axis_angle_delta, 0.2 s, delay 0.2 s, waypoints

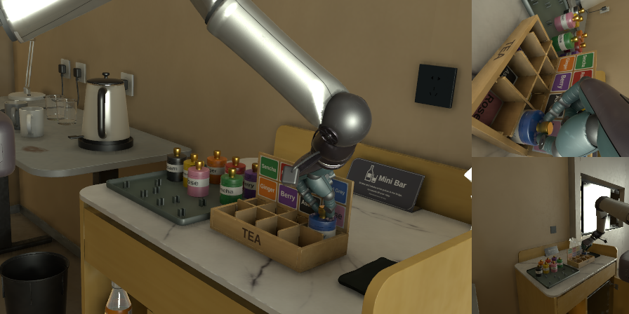R 597 -280 87, 50 -4 -87, 10 100 1, 8, tips 15 29 124, 16 60 126, 6 44 68, -10 40 61, -21 38 55. Base. Camera -142 -871 417, 65 72 -25, 75 -66 5

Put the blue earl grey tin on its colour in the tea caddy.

position: -0.4 5.2 3.3; gripper: 2.6; thumb: 0.0 -1.1 0.0; index: -0.1 1.5 0.0; middle: 0.0 -0.1 0.4; ring: 0.0 0.0 0.2; little: 0.0 0.0 0.2
base: 0.0 0.0 0.0
